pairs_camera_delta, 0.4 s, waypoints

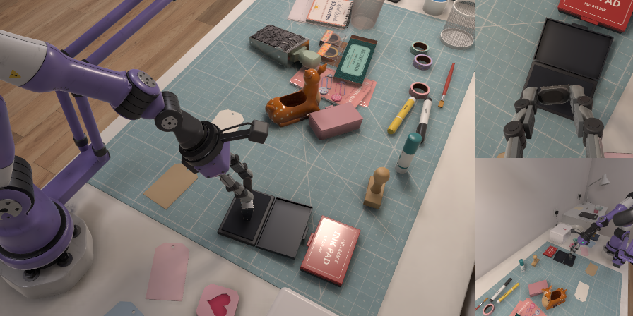R 12 43 755, 52 51 69, -1 80 -59, 31. Camera 715, 0 -63 -77

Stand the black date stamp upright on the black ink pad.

position x=+0 y=+1 z=+1 rotation rx=+0.0 ry=-0.4 rz=+0.3 grip=+23
